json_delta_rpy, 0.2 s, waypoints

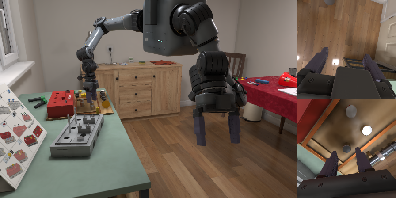R 320 -374 72, 0 0 -100, -72 -70 0, 46. L 220 595 227, 16 41 -90, 98 -19 9, 94. Base. Camera 634 980 511, -45 -84 -31, -88 47 1

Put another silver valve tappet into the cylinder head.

{"right": {"position": {"x": 0.1, "y": -1.2, "z": -3.6}, "rotation": {"roll": -0.1, "pitch": -0.1, "yaw": 0.0}}, "left": {"position": {"x": 0.5, "y": 0.1, "z": 0.1}}}
